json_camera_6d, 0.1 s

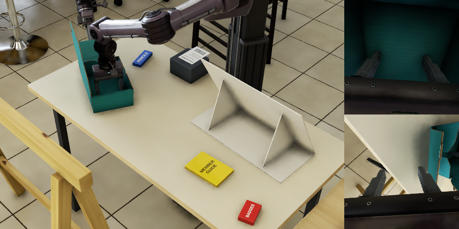R -348 -323 2212, 20 98 3, 24 -2 -97, 62. L -246 -92 2007, 0 76 65, -95 20 -24, 80. Base. Camera 1240, 0 -76 -65
{"right": {"position": [-0.348, -0.323, 2.212], "rotation": [0.951, -0.202, 0.236, 0.237, -0.017, -0.971], "gripper": 0.062}, "left": {"position": [-0.246, -0.092, 2.007], "rotation": [0.307, 0.617, -0.725, -0.952, 0.197, -0.236], "gripper": 0.080}, "base": [0.000, 0.000, 0.000]}

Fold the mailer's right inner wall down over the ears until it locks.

{"right": {"position": [-0.348, -0.322, 2.210], "rotation": [0.951, -0.203, 0.235, 0.237, -0.016, -0.971], "gripper": 0.062}, "left": {"position": [-0.245, -0.084, 2.012], "rotation": [0.314, 0.612, -0.726, -0.950, 0.202, -0.240], "gripper": 0.080}, "base": [0.000, 0.000, 0.000]}
